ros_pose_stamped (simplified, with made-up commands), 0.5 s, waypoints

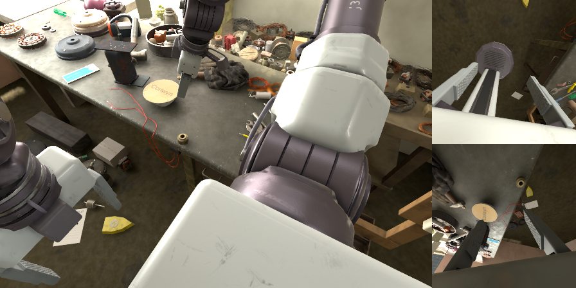R 429 -492 226, 37 -7 -93, -38 90 -22, 78. L 303 -61 288, 0 0 -100, 0 -100 0, 104. Camera 91 -69 625, 30 -54 -79, -87 -49 0
right_pose: {position: {x: 0.4289, y: -0.4916, z: 0.2256}, orientation: {x: -0.209, y: 0.959, z: -0.074, w: 0.175}}
right_gripper: {position: 0.0780}
left_pose: {position: {x: 0.3034, y: -0.0614, z: 0.2880}, orientation: {x: -1.000, y: -0.001, z: 0.001, w: 0.001}}
left_gripper: {position: 0.1040}

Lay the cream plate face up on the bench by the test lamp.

right_pose: {position: {x: 0.4551, y: -0.5298, z: 0.1730}, orientation: {x: -0.434, y: 0.834, z: -0.176, w: 0.290}}
left_pose: {position: {x: 0.3034, y: -0.0615, z: 0.2880}, orientation: {x: -1.000, y: -0.001, z: 0.000, w: 0.000}}
